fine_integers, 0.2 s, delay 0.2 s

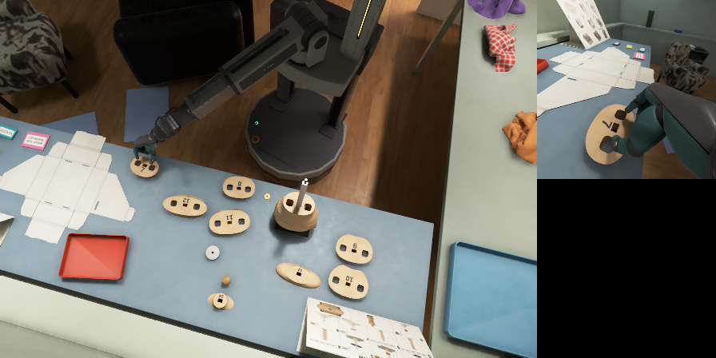R 730 -365 800, 49 9 -87, 20 -98 1, 27, tips 15 16 122, 15 80 123, 6 36 86, -9 31 78, -19 32 70. Base. Camera 971 386 2178, -29 -18 -94, -51 86 0
73050,-36454,80034,-29751,-3015,-7984,2743,1520,1557,12218,1523,7951,12306,625,3648,8640,-913,3129,7818,-1856,3209,7029,0,0,0

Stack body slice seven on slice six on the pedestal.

73080,-36239,80025,-29768,-3004,-7983,2729,1508,1567,12219,1508,7943,12292,622,3660,8659,-923,3116,7747,-1815,3224,7088,-5,-8,0
